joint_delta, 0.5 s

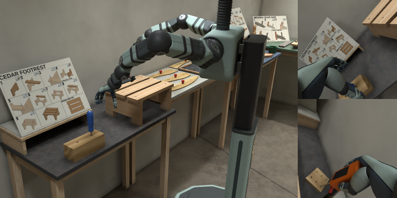R joints 103 25 42 59 22 -11 -49, 695 -231 207, 2 5 -100, 98 20 3, 36, tips 6 15 103, 19 62 105, 3 64 105, -11 67 102. L joints 139 63 18 113 25 11 -61, 495 342 217, 1 0 -100, -99 17 -1, 80, tips 12 7 104, 18 -85 105, 4 -86 105, -11 -86 102. Torso joints 806. Base. Camera -245 1576 832, 36 -85 -38, -92 -40 2

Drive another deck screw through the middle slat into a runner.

R543514528520551488485485t505537486i499479493m501488496r501495500 L502501499501501500500501t500500500i500499501m500500500r500500500 B500500500
